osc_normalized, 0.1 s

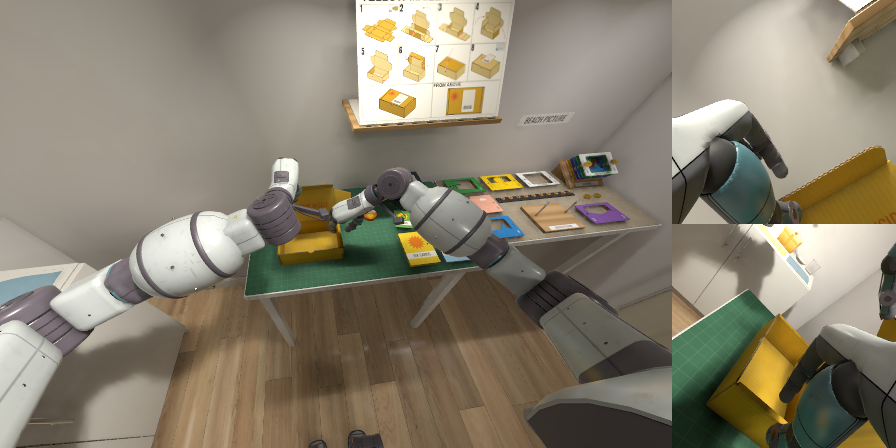R 655 -104 94, 24 12 -96, -2 99 12, 15, tips 22 33 153, 23 83 155, 9 54 88. L 708 37 260, 62 -1 -78, -78 1 -62, 16, tips 21 -32 153, 23 -84 154, 9 -54 89. Base. Head -9 49. Camera 166 -12 687, 65 -10 -75, -15 -99 0

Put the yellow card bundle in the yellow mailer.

[-0.015, -0.059, 0.038, -0.011, 0.020, -0.097, 0.56, 0.001, -0.024, 0.000, 0.001, 0.022, 0.000, 0.000, 0.000, 0.000, -0.040, 0.051, -0.009, 0.045, 0.032, -0.076, 0.51, 0.000, 0.023, 0.000, -0.001, -0.026, 0.000, 0.000, -0.001, 0.007, 0.000, 0.000, 0.000, 0.000, 0.000]
